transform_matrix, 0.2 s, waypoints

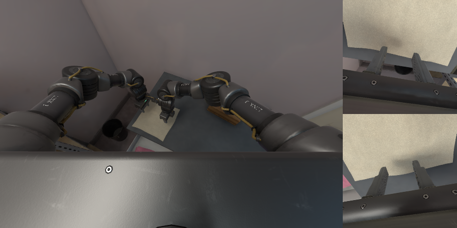R 478 26 859, -1 0 -100, 89 -45 -1, 51. L 559 187 858, -1 0 -100, -89 45 1, 51. Base. Head 0 63. Camera 132 1 1619, 44 0 -90, 0 -100 0
right matrix: 0.452 0.892 -0.015 0.478 0.892 -0.452 -0.002 0.026 -0.009 -0.012 -1.000 0.859; gripper: 0.051
left matrix: -0.450 -0.893 -0.008 0.559 -0.893 0.450 0.004 0.187 0.000 0.009 -1.000 0.858; gripper: 0.051
base: 0.000 0.000 0.000
head: 0.001 1.098

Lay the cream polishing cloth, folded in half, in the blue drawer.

right matrix: 0.451 0.893 -0.004 0.469 0.893 -0.451 -0.002 0.025 -0.004 -0.003 -1.000 0.863
left matrix: -0.450 -0.893 0.003 0.550 -0.893 0.450 0.004 0.187 -0.004 -0.001 -1.000 0.862
base: -0.001 0.000 0.000
